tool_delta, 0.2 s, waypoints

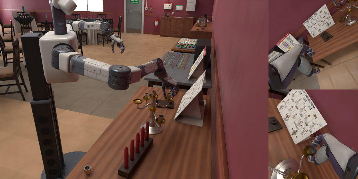R 224 533 1152, -1 100 -1, 98 1 19, 36, tips 15 21 124, 24 72 125, 6 72 125, -10 40 66, -21 39 60. L -134 396 1698, 0 100 0, -97 0 24, 55, tips 15 -12 125, 24 -82 125, 6 -82 126, -10 -40 66, -21 -39 59. Base. Camera 769, 1 40 92, 100 -2 0

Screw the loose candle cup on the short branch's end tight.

R499501499498501423500t500500500m500500500r500500499l500500500 L500500500500500500501t500500500r500500500l500500499 B500500500
